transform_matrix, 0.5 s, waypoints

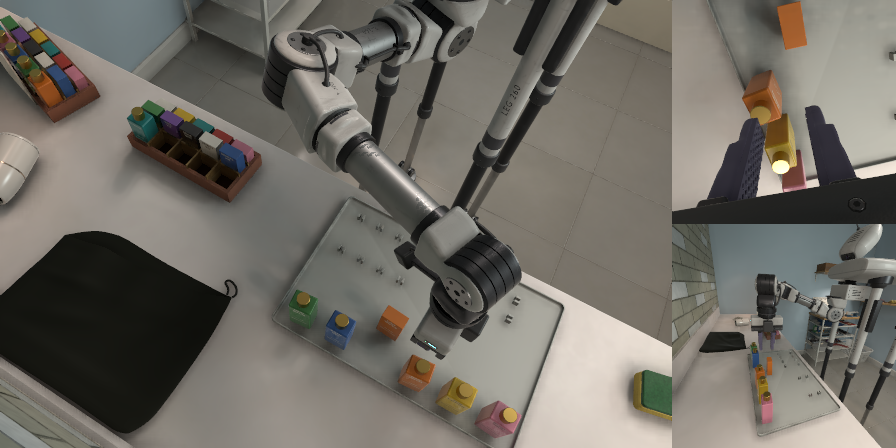R 666 332 181, -1 -1 -100, -99 -16 1, 33. Base. Camera 940 339 901, -37 -28 -89, -67 74 5
matrix: 0.158 -0.987 -0.005 0.666 -0.987 -0.158 -0.008 0.332 0.007 0.006 -1.000 0.181; gripper: 0.033
base: 0.000 0.000 0.000

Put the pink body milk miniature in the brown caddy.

matrix: 0.150 -0.989 0.003 0.661 -0.989 -0.150 -0.006 0.479 0.006 -0.002 -1.000 0.166
